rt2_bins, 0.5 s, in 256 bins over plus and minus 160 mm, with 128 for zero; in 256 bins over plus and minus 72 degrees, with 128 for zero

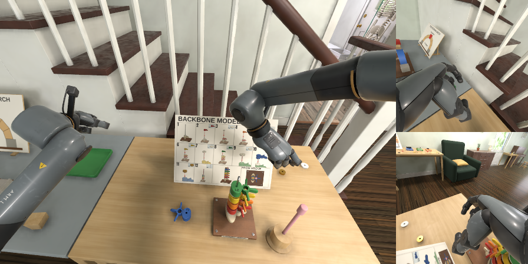R 532 -241 1001, 30 -33 -90, -82 -56 -7, 29, tips 17 14 110, 27 77 110, 6 44 74, -13 40 66. L 583 354 1084, 66 -39 -64, -43 -90 11, 26, tips 17 -17 108, 27 -76 110, 6 -44 75, -13 -41 66. Base. Head 3 39. Camera 136 5 1422, 77 4 -63, 5 -100 0

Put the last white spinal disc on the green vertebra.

0 141 47 103 126 126 164 180 128 130 126 128 128 128 128 128 128 128 128 128 128 128 128 128 128 128 185 128 128 128 128 128 128 128 128 128 128 128 128 128 128 128 128 128
